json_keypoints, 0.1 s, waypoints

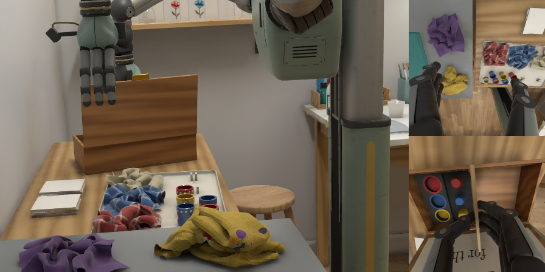R 499 -356 163, -5 -2 -100, -95 -31 6, 0, tips 0 -10 144, 23 8 146, 0 8 146, -23 8 146. L 495 380 331, -1 0 -100, 0 -100 0, 126, tips 0 76 145, 23 -74 147, 0 -74 147, -23 -74 147. Base. Camera 350 1644 511, -4 -98 -22, -100 5 -5
{"right": {"points": [505.1, -353.4, 282.8, 508.3, -353.2, 162.4, 489.0, -359.5, 163.6], "thumb": [0.0, -9.9, 144.3], "index": [23.0, 8.1, 146.3], "middle": [0.0, 8.1, 146.3], "ring": [-23.0, 8.0, 146.4]}, "left": {"points": [496.2, 380.2, 451.2, 494.8, 307.4, 331.0, 494.8, 453.5, 331.3], "thumb": [0.0, 75.7, 144.9], "index": [23.0, -74.0, 146.6], "middle": [0.0, -74.0, 146.6], "ring": [-23.0, -74.0, 146.6]}, "base": [0.0, 0.0, 0.000]}

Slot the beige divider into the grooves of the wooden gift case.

{"right": {"points": [505.6, -354.2, 277.9, 508.5, -354.1, 157.5, 489.5, -360.3, 158.7], "thumb": [0.0, 9.1, 135.0], "index": [23.0, -1.5, 142.5], "middle": [0.0, -1.5, 142.5], "ring": [-23.0, -2.0, 142.1]}, "left": {"points": [495.0, 380.5, 451.1, 494.9, 307.5, 331.0, 494.9, 453.6, 331.1]}}
